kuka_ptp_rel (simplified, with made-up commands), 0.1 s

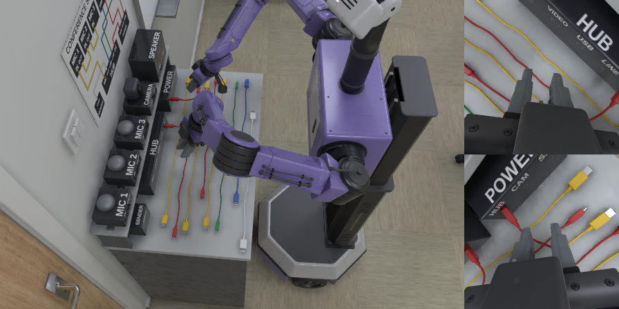R joints 113 57 52 122 39 73 -90, 523 -242 88, 49 -10 -87, -54 -82 -21, 26. L joints 116 5 52 97 63 79 -82, 527 32 88, 42 25 -87, 50 -86 0, 26. Torso joints 722. Base. Camera 308 730 1271, 4 -50 -86, -100 -6 -1

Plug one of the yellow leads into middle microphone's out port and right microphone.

R: PTP_REL {A1 0.11, A2 -1.30, A3 -0.26, A4 -0.83, A5 -0.18, A6 2.57, A7 2.19}
L: PTP_REL {A1 0.25, A2 1.13, A3 -0.67, A4 0.17, A5 0.52, A6 1.18, A7 1.55}
